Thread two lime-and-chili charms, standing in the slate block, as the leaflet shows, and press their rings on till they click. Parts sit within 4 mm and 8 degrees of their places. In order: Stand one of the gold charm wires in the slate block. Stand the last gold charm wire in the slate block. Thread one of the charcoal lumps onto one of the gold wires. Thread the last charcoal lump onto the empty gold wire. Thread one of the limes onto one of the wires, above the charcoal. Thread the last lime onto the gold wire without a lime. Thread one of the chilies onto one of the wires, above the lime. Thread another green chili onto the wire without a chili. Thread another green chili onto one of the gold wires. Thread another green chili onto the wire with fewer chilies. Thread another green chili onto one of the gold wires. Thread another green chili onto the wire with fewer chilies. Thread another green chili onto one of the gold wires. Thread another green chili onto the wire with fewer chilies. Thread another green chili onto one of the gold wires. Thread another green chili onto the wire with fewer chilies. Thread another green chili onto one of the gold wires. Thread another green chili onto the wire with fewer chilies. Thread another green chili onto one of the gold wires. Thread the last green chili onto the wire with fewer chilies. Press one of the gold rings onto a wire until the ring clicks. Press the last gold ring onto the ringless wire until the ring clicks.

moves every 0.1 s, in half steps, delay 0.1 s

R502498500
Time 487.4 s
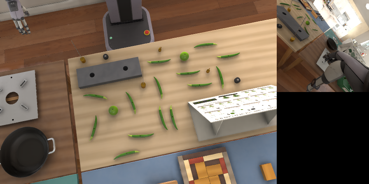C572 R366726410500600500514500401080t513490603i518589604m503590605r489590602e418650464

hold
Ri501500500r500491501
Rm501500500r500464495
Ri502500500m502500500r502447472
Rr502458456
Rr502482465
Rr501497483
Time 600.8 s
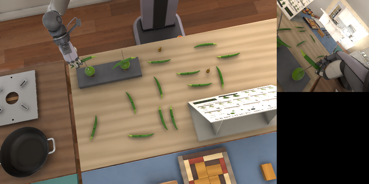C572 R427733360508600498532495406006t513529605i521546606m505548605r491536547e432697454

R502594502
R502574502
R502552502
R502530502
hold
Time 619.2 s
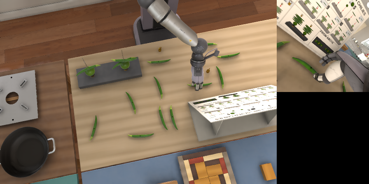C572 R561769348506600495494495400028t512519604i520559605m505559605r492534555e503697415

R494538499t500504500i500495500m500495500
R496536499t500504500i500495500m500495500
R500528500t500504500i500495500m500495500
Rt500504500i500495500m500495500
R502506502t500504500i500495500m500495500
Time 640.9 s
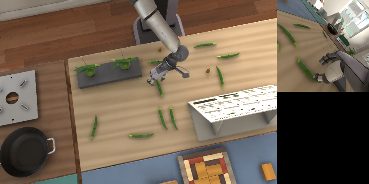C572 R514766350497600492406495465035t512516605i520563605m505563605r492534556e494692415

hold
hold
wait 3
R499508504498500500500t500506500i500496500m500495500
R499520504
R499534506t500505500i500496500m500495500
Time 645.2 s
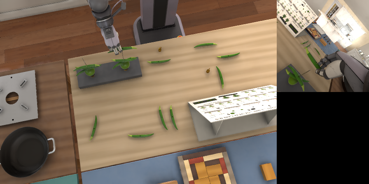C572 R470715368509600497527494404006t513530605i520550605m505548605r492536547e431693458

hold
Rt500514495r499501500
hold
hold
hold
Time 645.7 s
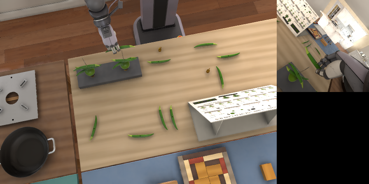C572 R469715369508600497528495404006t512530604i520550605m505548605r491536547e431693458

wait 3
R502498500
hold
hold
R502504502500498500500
R503512505500494500500
R503516505
R503518505498494502500
R503518505
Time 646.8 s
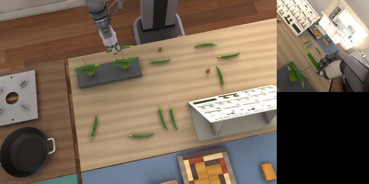C572 R469717369508600497530495405006t512530604i520550605m505548605r491536547e430694459

R503518505
R504516503500498500500
R502516500
R502520500
R502526500
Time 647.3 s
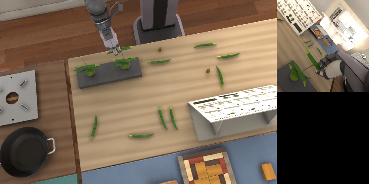C572 R469720369508600497532494405006t512530604i520550605m505548605r491536547e430696459

R502540500
R502554500
R502570500
R502582500
R502580502
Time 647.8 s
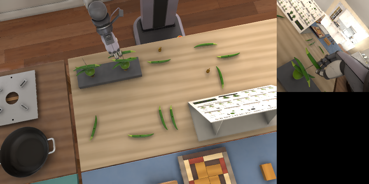C572 R469733369508600497532495405006t512530604i520550605m505548605r491536547e429700460

R502572502
R502556502
R502542500
hold
hold
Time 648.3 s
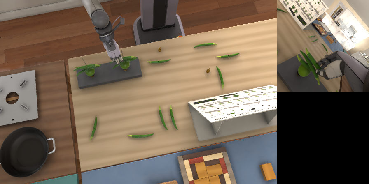C572 R469743369508600497532495405006t512530604i520550605m505548605r491536547e428703461

hold
hold
hold
Rt500507498i499497499m500496499
R502496500t499500500i500499500m500499500
Rt500499500i500502500m500501500
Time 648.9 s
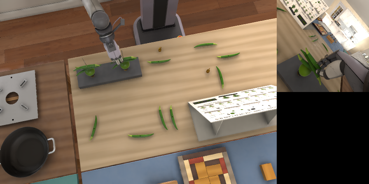C572 R469743369508600497532495405008t512528605i520550605m505548606r491536547e428703461

Rt500498500i500503500m500503500
Rt500497500i500504500m500504500
Rt500495499i500505500m500506499r500499502
Ri500502500r500499504
Rt501498500r500499504
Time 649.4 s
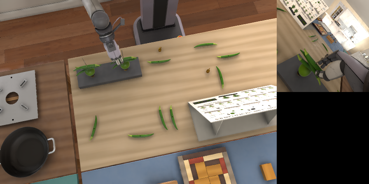C572 R469743369508600497532494405019t512523604i520555605m505555605r491535550e428703461

Rr501499504
Rr501499504
R502494500t500495500i500505500m501505500r500499504
R500476500t500492500i500508501m501507501
R502452500
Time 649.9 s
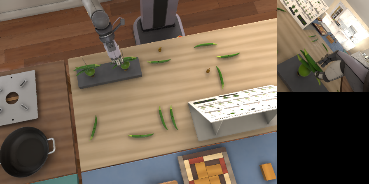C572 R469742369508600497532494405028t512519605i520559605m505560605r491534555e428703461

R517430505500502500500i500504500m500503500
R539416510500504500500t500499500
R571422520500508500500
R600438530500514500500
R617478538500520500500
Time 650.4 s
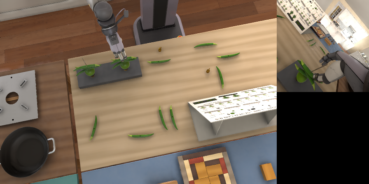C572 R478729372508600497528494404035t512516605i520563605m505563605r491534556e430697459

R623518539500524500500
R615562535500526500500
R606594531500528500500e534462450
R593614525500528498500e543472437
R584626521500526498500
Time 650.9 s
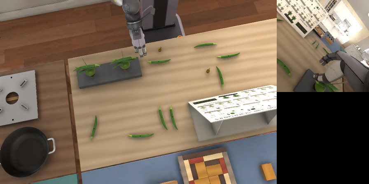C572 R501742378506600495509495401035t512516605i520563605m505563605r491534556e436688451

R572630516500522498500
R563630512500518498500
R547614509500512498500
R533594507
R520560504
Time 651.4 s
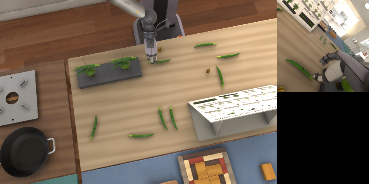C572 R511765380506600495499495400035t512516605i520563605m505563605r491534556e447688437

hold
hold
hold
hold
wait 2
R500510502498502500500t500506500i500495500m500495500
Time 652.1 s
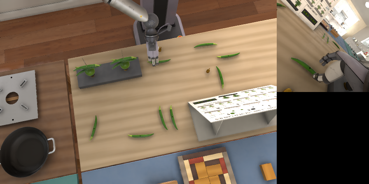C572 R511767380507600495499495400034t512516605i520563605m505563605r491534556e448689434

R498522502
R498536502t500506500i500495500m500495500
R498542502t500505500i500495500m500495500
R500538502t500504500i500495500m500495500
R500530502t500504500i500495500m500495500
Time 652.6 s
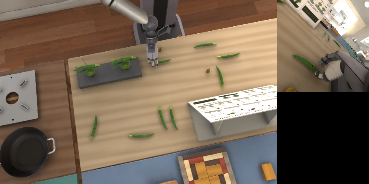C572 R511774380507600494498494400018t513524605i520555605m505555605r491534556e449692433

R502518502t500505500i500495500m500495500
Rt500505500i500495500m500495500
R502504500t500505500i500495500m500495500
Rt500500499i500495500m500500499
Rt500504499i500499500m500498499
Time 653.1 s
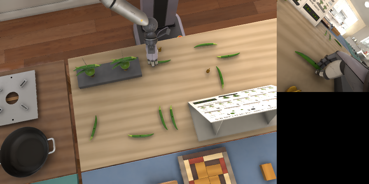C572 R511776380507600494498494400009t512527605i520549606m506550606r491534556e449693432

Rt501510497i499497498m500496498r500500499
Rt502515496i499495498m499493498r500500497
Rt502517494i499494497m499493497
Rt502515495r500500498
Rm500493497r500500498
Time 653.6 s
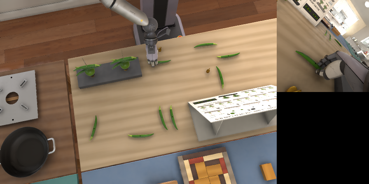C572 R511776380507600494498494400007t513529604i520549605m505549605r491534553e449693432

R500498502i498493498r500500498
R497482504t501515495r500500498
R492458509
R478426518500498500500r500501498
R466400530500494500500
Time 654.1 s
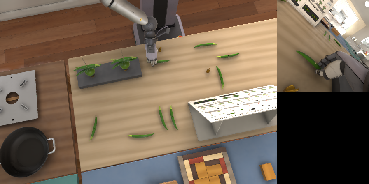C572 R509771381507600494498495400006t513529604i520549605m506549605r491534550e447691435

R451386539500490500500
R444380546500486500500r500501498e411528619
R438380547500482500500e414568624
R433382548500478500500e427608620
R428384543500476500500e447628602
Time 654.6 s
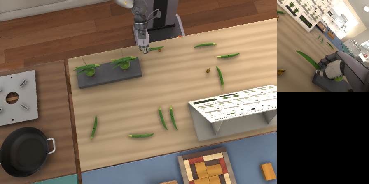C572 R498748389507600494506494400006t513530604i519549605m506549605r491536547e430697457

R422388535502474500500e465620583
R416394514502474500500e483582556
R408400490502476502500e492532531
R411408454502478502500
R421418425500480502500
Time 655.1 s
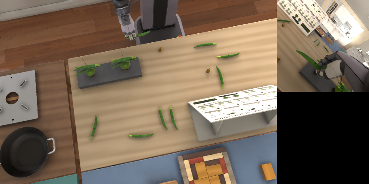C572 R481728390508600496523494403006t513530604i519549605m506549605r491536547e426711468

R436428404500484500500
R448438394500488500500
R460450402
R471462419
R484476448
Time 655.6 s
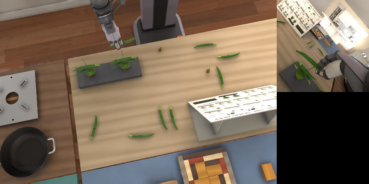C572 R470716372509600498531495405006t513530604i519549605m506549605r491536547e430697459

hold
R498494491
hold
hold
R502498500498500500500
hold
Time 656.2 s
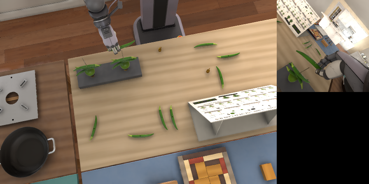C572 R469715368508600497531494405006t513530604i519549605m506549605r491536547e431695457

Rt500514495
hold
hold
R502506502500496500500
R500512502502492500500
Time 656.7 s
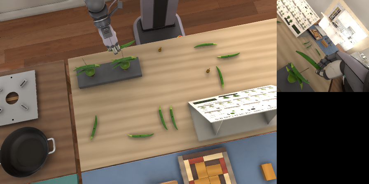C572 R469715368509600497531494405006t512530604i519549605m506549605r491536547e431695457

R500518502502490500500
R500518500
R502518500500494500500
R504516501
R504516503
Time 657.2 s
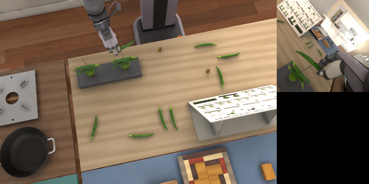C572 R469718368509600498536495407006t512530604i519549605m506549605r491536547e430696457

R502516502
R502522502
R500532500
R502550500
R502568500
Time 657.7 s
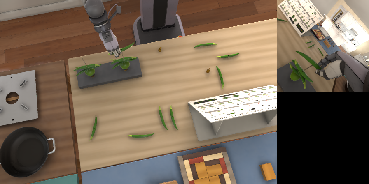C572 R469725368509600498536495407006t512530604i519549605m506549605r491536547e430698458

R502580502
R502580502
R502568502
R502550502
R502530502
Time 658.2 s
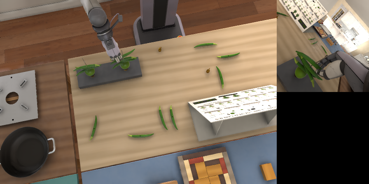C572 R469739369509600498536495407006t512530604i519549605m506549605r491536547e429702460

hold
hold
hold
hold
Rt500510497i500495498m499495498
R502496500t500504499i500498499m500498499
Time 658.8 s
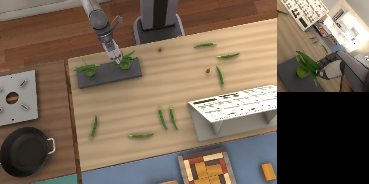C572 R469740369509600498536495407007t512529604i520549605m505549605r491536547e429703460

Rt500499500i500501500m500501500
Rt500498500i499502500m500502500
Rt500497500i500503500m500503500
Rt500496500i500504500m500504500
Ri500504500m500504500r500499504
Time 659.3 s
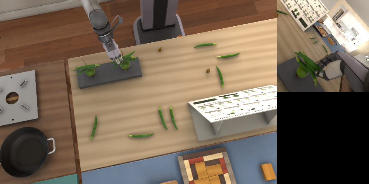C572 R469740369509600498536495407016t512525605i520553605m505553605r491536547e429703460

Ri500503500
Rr500499505
Rr500499504
R502494500t501497500i500503500m500503500r500499504
R502476500t501492500i500508500m500508500
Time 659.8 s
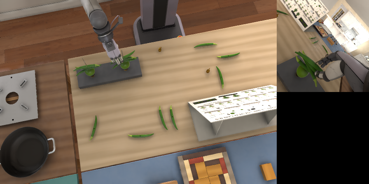C572 R469740369509600498536495407020t512523605i520556605m505556605r491534554e429703460

R506456501
R527440505500502500500
R553434511
R588436518500506500500
R616444523500506500500
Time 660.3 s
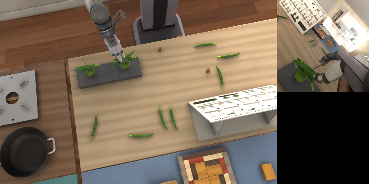C572 R475730370509600498535495406034t513516605i520563605m505563605r491534555e430699458

R636460525500508500500
R646476525500508500500
R648496523500510500500
R651512522500510500500
R649530519500512498500e568438434
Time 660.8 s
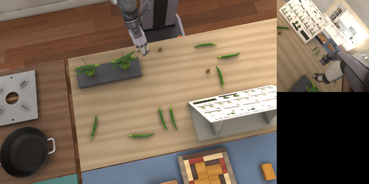C572 R503725374508600497529495404034t513516605i520563605m505563605r491534555e437686449

R647542517500512498500e580446428
R644552514500512498500e591454424
R642560514500512500500e603460423
R640562514500512500500e615470423
R640564516500512500500
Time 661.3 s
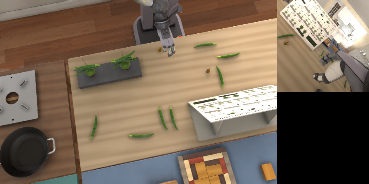C572 R531735377508600497521495402035t513516605i520563605m505563605r491534555e456676435

R640562516498512498500
R642562516498512498500
R642558516498512498500e642512445
R643556518500512500500e646522454
R643552520500512500500e646532464
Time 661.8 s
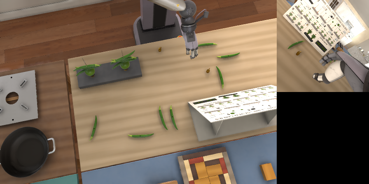C572 R558747379508600496512495401035t513516605i520563605m505563605r491534555e483676422

R644550523500510500500e647538476
R644550525498510498500e645544488
R644550525498508498500e643552500
R638552523498506500500e639560509
R630554522498506500500e629566518
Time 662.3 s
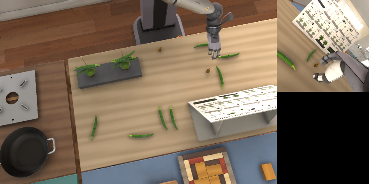C572 R586758383507600496506495400035t513516605i520563605m505563605r491534555e512685420

R606556519
R578552516
R545536511
R521520506
hold
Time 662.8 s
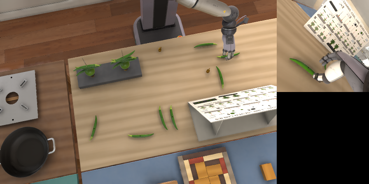C572 R601767386507600495504495400035t513516605i520563605m505563605r491534555e527694423

hold
R500498500
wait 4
R498500500
hold
R498500502
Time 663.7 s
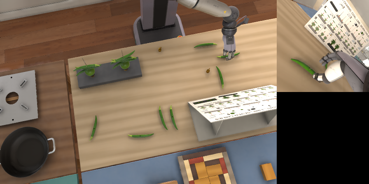C572 R601767386507600495504495400035t513516605i520563605m505563605r491534555e528694423

hold
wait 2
R496510501t500507500i500495500m500494500
R493522503502498500500
R493536503t500507500i500495500m500494500
R495544503t500505500i500495500m500494500
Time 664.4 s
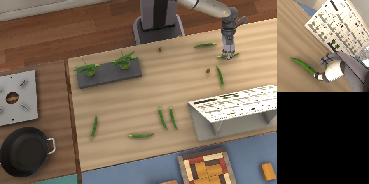C572 R600770386507600496505495400023t513522605i520558605m505557606r491534555e527695423

R498540502500500500500t500505500i500495500m500494500
R500532502t500505500i500495500m500494500
R500520502t499505500i500495500m500494500
Rt499505500i500495500m500494500
Rt500500499i500495500m500499500
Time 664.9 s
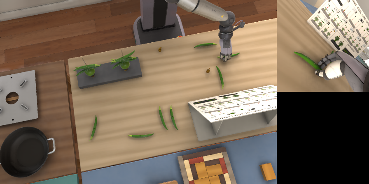C572 R600776386507600496505495400010t513528605i520551605m506550606r491534555e529699423

Rt500500499i500494500m500500499
Rt500507498i500498499m499496498
Rt501513496i499497498m499493497r500500498
Rt501518495i499495498m499491497
Ri499494498m500492497r500500497
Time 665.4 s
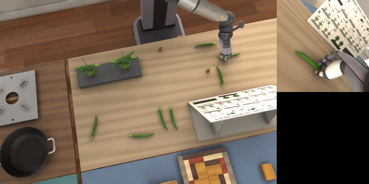C572 R600776386507600496505495400007t513529604i520549605m505548605r491534554e529699423

hold
Ri498493497r500500498
R498498500r500500498
R486484497
R469466494r500501498e462474486
R440446486
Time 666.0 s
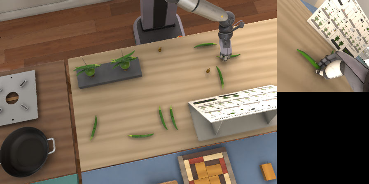C572 R599775386507600496505495400006t513530605i519549605m506548606r491534551e527697422

R410436482500498500500r500501498
R387434475
R373436473500496500500e374434485
R367440470500494500500r500501498e367440494
R363442469e363450501
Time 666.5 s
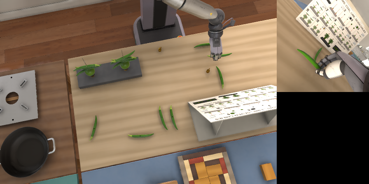C572 R580763381507600495506495400006t513530605i519549605m506548606r491535548e506685419

R363446469500494500500e363458512
R363448469502494500500e363466522
R364448467502492500500e367472531
R362448464e370478539
R365448463500492500500e375486544
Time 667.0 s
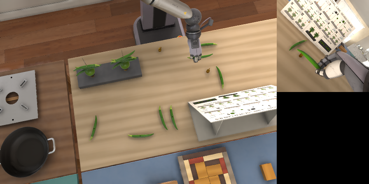C572 R553753374508600496511495401006t513530605i519549605m506548606r491536547e479678423

R365448463500492500500e380496550
R367446461500492502500e389502553
R367446459500492502500e397510555
R368446457500492502500
R368446457500492500500
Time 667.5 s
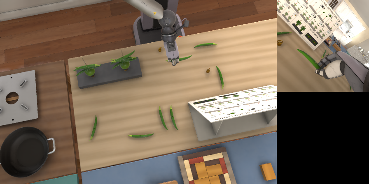C572 R523741365508600496516495401006t513530605i519549605m506548606r491536547e457678433

R367446459500492500500
R365444461500492500500
R364446465500492500500e440534545
R363448469500492502500e447536540
R362450475500492502500
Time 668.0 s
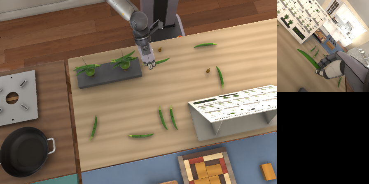C572 R499732358509600497521495402006t513530605i519549605m506548606r491536547e444683442

R359452480500492502500
R358454486500492500500
R357456492500492500500t499515494
R355460500500492500500
R356462506500492502500
